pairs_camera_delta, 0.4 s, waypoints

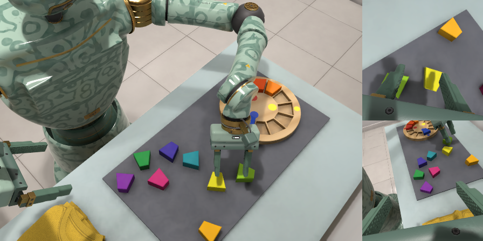R -256 94 646, 64 -1 77, 59 64 -49, 110. L 126 126 818, 0 91 42, -100 0 0, 60. Base. Camera 1600, 0 -56 -83

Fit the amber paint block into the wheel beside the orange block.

R: position x=+0 y=+0 z=+0 rotation rx=+0.0 ry=+0.0 rz=+0.0 | L: position x=-35 y=+80 z=-45 rotation rx=-0.8 ry=+14.0 rz=+20.8 | base forward=+0 left=+0 turn_left=+0.0
